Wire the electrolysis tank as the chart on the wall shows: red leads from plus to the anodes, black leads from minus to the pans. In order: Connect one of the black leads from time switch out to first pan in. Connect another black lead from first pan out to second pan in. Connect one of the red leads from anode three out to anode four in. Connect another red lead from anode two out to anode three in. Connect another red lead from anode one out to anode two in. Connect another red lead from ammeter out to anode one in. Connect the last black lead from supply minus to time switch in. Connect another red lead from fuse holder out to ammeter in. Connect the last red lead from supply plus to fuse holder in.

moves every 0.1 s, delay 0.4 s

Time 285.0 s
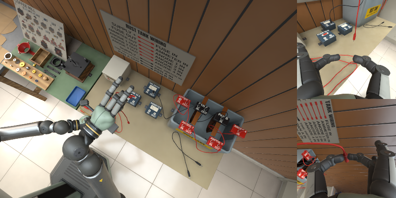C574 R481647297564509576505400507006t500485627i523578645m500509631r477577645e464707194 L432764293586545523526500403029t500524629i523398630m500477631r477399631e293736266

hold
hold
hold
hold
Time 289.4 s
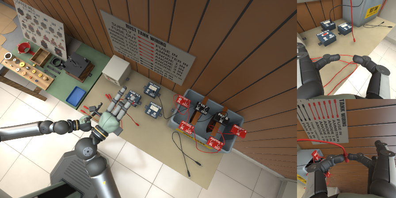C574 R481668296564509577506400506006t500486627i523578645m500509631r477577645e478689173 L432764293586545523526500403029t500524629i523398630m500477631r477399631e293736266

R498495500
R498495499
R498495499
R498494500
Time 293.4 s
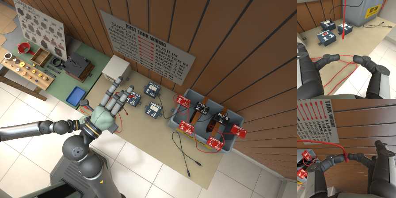C574 R481647297564509576505400507006t500486627i523578645m500509632r477577645e465706193 L432764293586545523526500403029t500524629i523398630m500477631r477399631e293736266

hold
hold
hold
hold
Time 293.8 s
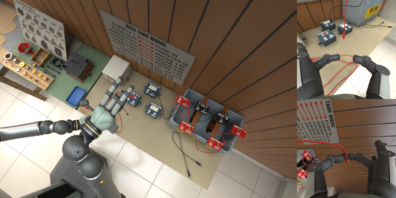C574 R481647297564509576505400507006t500486627i523578645m500509632r477577645e465706193 L432764293586545523526500403029t500524629i523398630m500477631r477399631e293736266

hold
hold
Rt500506498m500490495
hold
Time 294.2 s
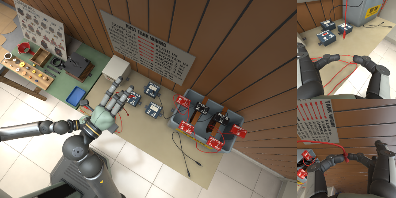C574 R481647297564509576505400507006t500486627i523578645m500509632r477577645e465706193 L432764293586545523526500403029t500524629i523398630m500477631r477399631e293736266

hold
hold
hold
hold
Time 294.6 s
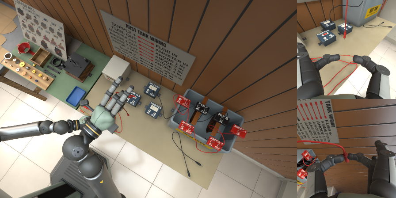C574 R481647297564509576505400507006t500486628i523578645m500509632r477577645e465706193 L432764293586545523526500403029t500524629i523398630m500477631r477399631e293736266

L514506508501500500500
L530513516
L537515519502500500500
L537515520503500500500
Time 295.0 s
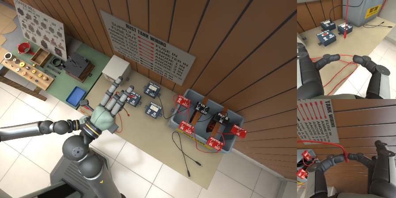C574 R481647297564509576505400507006t500486628i523578645m500509632r477577645e465706193 L432764293586545523526500403029t500524629i523398630m500477631r477399631e293736266

L535514519e544488506
L532513518502500500500e543486506
L519507511
L506502503
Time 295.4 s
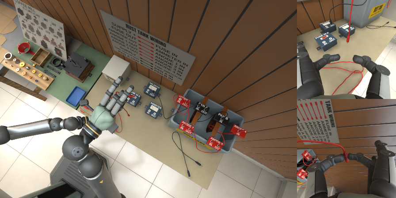C574 R481647297564509576505400507006t500486628i523578645m500509632r477577645e465706193 L447771301586545524525503403029t500524629i523398630m500477631r477399631e309734268

hold
hold
hold
hold
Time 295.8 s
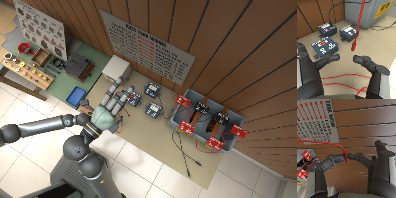C574 R482647297564509576505400507006t500486628i523578645m500509632r477577645e465706194 L457775306586544525525505403029t500524629i523398630m500477631r477399631e320730269

L518500490499500499500
L534501481498500498500
L527500484
L509499494
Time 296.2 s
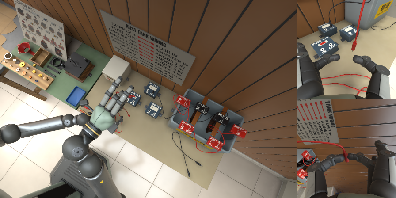C574 R481647296564509576505400507006t500486628i523578645m500509632r477577645e465706194 L456775306586544525525505403029t500524629i523398630m500477631r477399631e320730269

hold
hold
hold
hold
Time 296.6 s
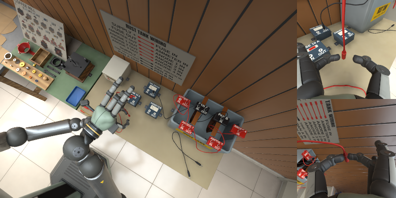C574 R482647296564509576506400507006t500486628i523578645m500509632r477577645e465706194 L467776301587544524525503403029t500524629i523399630m500477631r477399631e331728265

hold
L505499503t500496500i500499499m500503500r500498498
L509500506502500499500m500503499r500499499
R498499500 L507499504t500493498i500501501m500509496r500501501
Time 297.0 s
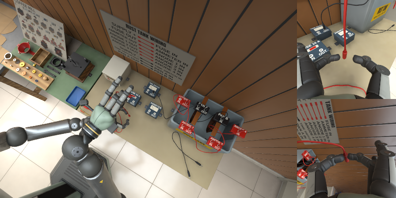C574 R481647297564509576505400507006t500486628i523578645m500509632r477577645e465706194 L466776301587543524525503403029t500524629i523399630m500477631r477399631e331728265

Lt500497500i500498498m500502500r500498498
Lt500497500i500498498m500504501
Lm500503502
L498499500t500497501m500504501
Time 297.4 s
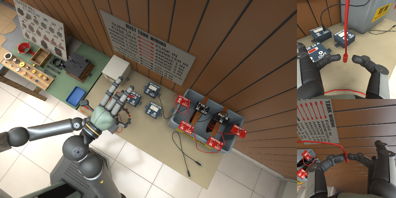C574 R481647297564509576505400507006t500486628i523578645m500509632r477577645e465706194 L470776302587542525525504403023t500521629i523399631m500481630r477400631e335726265

Lt500497500m500505500
Lt500496500m500505500
Lt500496500m500505500
Lt500496500m500505500
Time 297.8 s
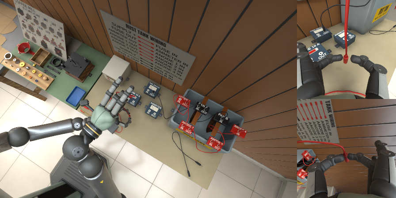C574 R481647296564509576505400507006t500486628i523578645m500509632r477577645e465706193 L469776302587542525525504403016t500518629i523399631m500485631r477400631e335726265

Lt500499499i500498498m500504498r500498498
Lt500495496i500501500m500511493r500501500
Lt500490493i500504503m500517487r500503503
Lt500489492i500506505m500518487r500506504
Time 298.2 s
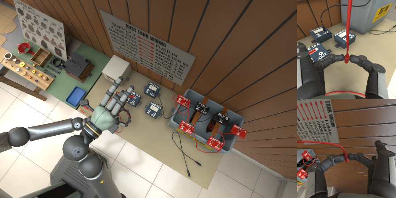C574 R481647297564509576505400507006t500486628i523578645m500509632r477577645e465706194 L470776302587542525525504403009t500515630i523400631m500489632r477400631e335726265

Lt500488493i500505504m500518488r500506504
Li500504503r500506504
Li500503502r500507504
Li500503502r500507504
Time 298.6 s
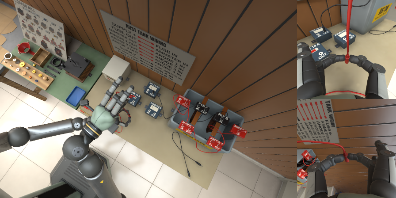C574 R481647297564509576505400507006t500486628i523578645m500509632r477577645e465706194 L470776302587542525525504403006t500514628i523406636m500491630r477404635e335726265

Lr500507504
L498498499i500502501m500519488r500507504
L495494494r500507504
L492489488i500502501r500506503e488506501
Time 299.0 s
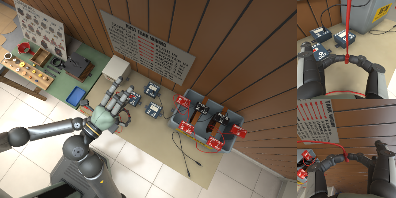C574 R481647297564509576505400507006t500486628i523578645m500509632r477577645e465706194 L470776302587542525525504403005t500514628i523410639m500491630r477412640e335726265

L488482481i500503502e482509501
L484477475e477512498
L483476473e478511496
L484477474e481510496
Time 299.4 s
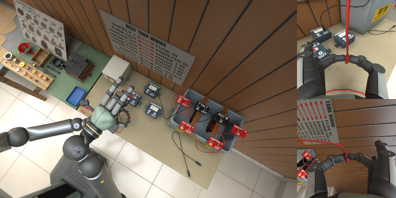C574 R481647297564509576505400507005t500486628i523578645m500509632r477577645e465706194 L468774300587543525526504403005t500514628i523412641m500491630r477420644e332728265

L487481479e487507497
L491486485
L495492492
hold
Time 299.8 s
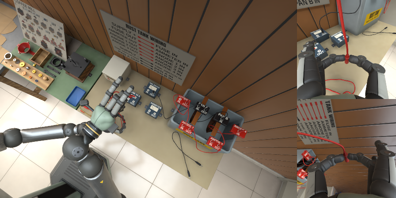C574 R481647296564509576505400507005t500486628i523578645m500509632r477577645e465706193 L462764289587543525526504403005t500514628i523415642m500491630r477422645e321733263

hold
hold
B501500497
B507500488
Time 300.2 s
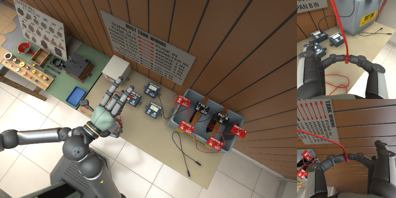C574 R481647297564509576505400507005t500486628i523578645m500509632r477577645e465706194 L459761285587543525526504403005t500514628i523415642m500491630r477422645e319734262

B515499474
B523498460
B529498447
L501500500 B534497437
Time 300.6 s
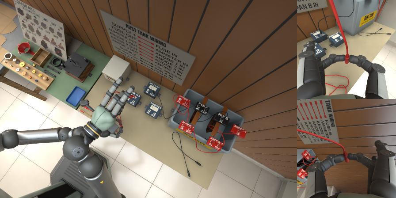C574 R483646295565509575505400507005t500486628i523578645m500509632r477577645e466706193 L461761284588542523524504403005t500514628i523415642m500491630r477422645e320734264

B538496430
B540496428
B540496428
B538496431
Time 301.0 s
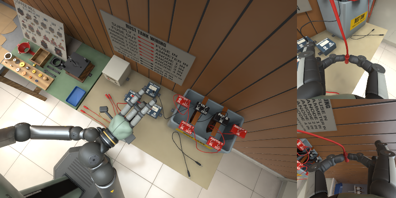C574 R506647282576509564506400506006t500486628i523578645m500509632r477577645e473706182 L483761275590542510509504400005t500514628i523415642m500491630r477422645e340734275

B534497437
B529498445
B523498457
B516499471
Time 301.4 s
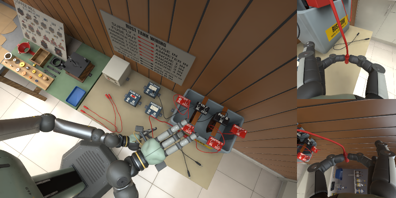C574 R534647257588509547508400504005t500486628i523578645m500509632r477577645e480706167 L510761254590543490488504401005t500514628i523415642m500491630r477422645e370734286

B508500486
hold
hold
hold
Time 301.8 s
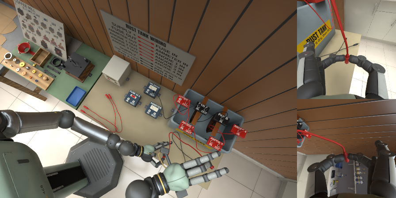C574 R549647238593509534508400503005t500486628i523578645m500509632r477577645e483706157 L524761239588543478474504403005t500514628i523415642m500491630r477422645e390734289

hold
hold
hold
hold
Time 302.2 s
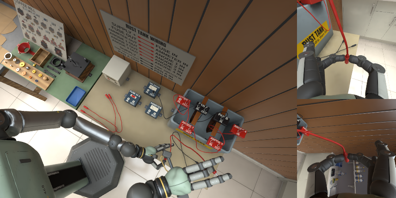C574 R548646237594509534508400503005t500486628i523578645m500509632r477577645e483706156 L524761238588542478474504404005t500514628i523415642m500491630r477422645e391734289

hold
hold
hold
R501501505503500502500 L495488499
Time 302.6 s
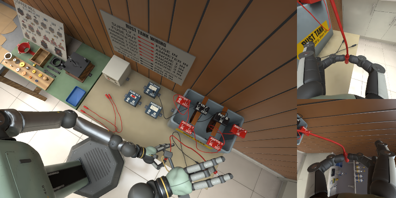C574 R549647237594509534508400503005t500486628i523578645m500509632r477577645e483706156 L524761238588543478474504404005t500514628i523415642m500491630r477422645e391734289

R503503511506499504500 L491475499
R504505517510499506500 L489462506
R505506522512498507500 L490453514e499496515
R507507524513498508500 L494451525e503493519
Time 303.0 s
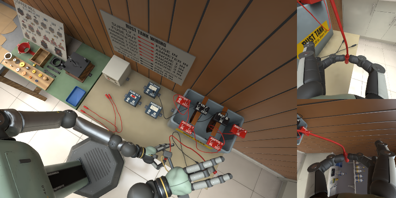C574 R549647238594509534509400502005t500486628i523578645m500509632r477577645e483706157 L524759238588543478474504404005t500514628i523415642m500491630r477422645e390734289

R508508524514499509500 L500455534500499500500e505492518
R508508523514499509500 L506462541e508491516
R507507521513499508500 L509468544500499500500e510489515
R505506518510499507500 L511473547e511487516
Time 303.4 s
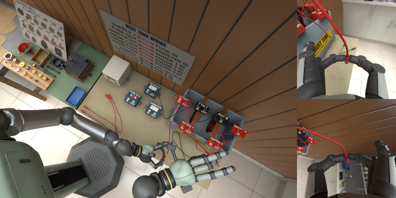C574 R552651246592513538520403485005t500486628i523578645m500509632r477577645e483707164 L520741244588542478474504404005t500514628i523415642m500491630r477422645e389733295

R503503513507499505500 L513477550499499500500e513485516
R500501507504500502500 L515481551499498501500e514484517
L516484550e515482517
L518487551500498500500e514481517
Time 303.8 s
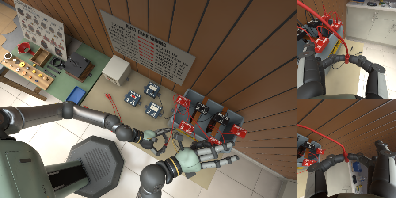C574 R556654256589517542532411469005t500486628i523578645m500509632r477577645e482709173 L524727262588542479476504403005t500514628i523415642m500491630r477422645e392729302

L518490551
L518493550500499500500
L519495552500498500500
L520499551
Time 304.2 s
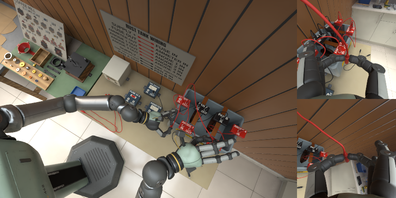C574 R557655258589518543534413465005t500486628i523578645m500509632r477577645e482709174 L531720285588543481478503402005t500514628i523415642m500491630r477422645e397722310

L520501550500498500500
L515504539
L509506526500499500500
L503504512
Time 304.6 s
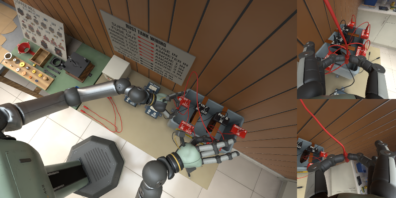C574 R556655258589518543534412465005t500486628i523578645m500509632r477577645e482709174 L540719307589543483480503402005t500514628i523415642m500491630r477422645e403713315

L500500504
hold
hold
hold
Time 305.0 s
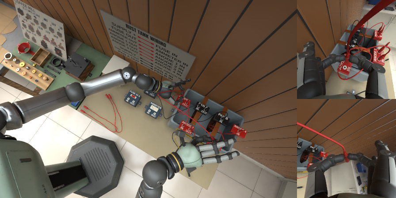C574 R557655258589518543534412466005t500486628i523578645m500509632r477577645e481709174 L545721320589543484481502402005t500514628i523415642m500491630r477422645e407707318

hold
R499499499 L499499498
R500499499
hold
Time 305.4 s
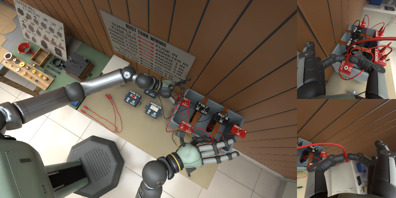C574 R556655258589518543534412465005t500486628i523578645m500509632r477577645e481709174 L545721320589543484481502402005t500514628i523415642m500491630r477422645e407707318

R499499499
hold
hold
L499514500499500500500t500487493i500499499m500522484
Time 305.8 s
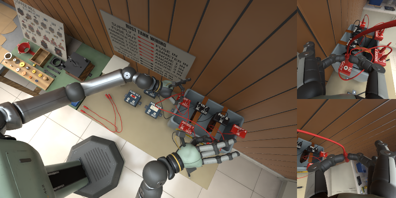C574 R557655258589518543534412465005t500486628i523578645m500509632r477577645e481709174 L545721319589543484481502402005t500514628i523415642m500491630r477422645e408707317

L499527500498500500500t500484489m500527478
L499525499t500483489m500527477
L499512500499500499500t500482489i500502501m500528477e501500500
Li500503502r500501500e501498501
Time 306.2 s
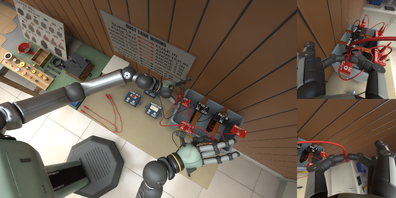C574 R557655257589518543534412465005t500486628i523578645m500509632r477577645e481709174 L545723319589543484481502402005t500514628i523415642m500491630r477422645e407707317

L498500500
hold
Li500500499
hold
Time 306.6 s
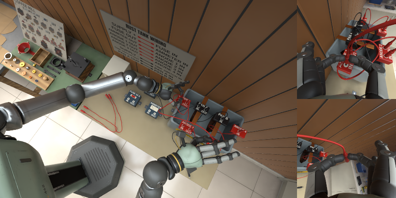C574 R557655257589518543534412466005t500486628i523578645m500509632r477577645e481709174 L545731320589542483481500402005t500513628i523416643m500491630r477422645e407709316

L499500499501500499500
L498501499502500497500i500503501
L498504499i500505502
L498506500
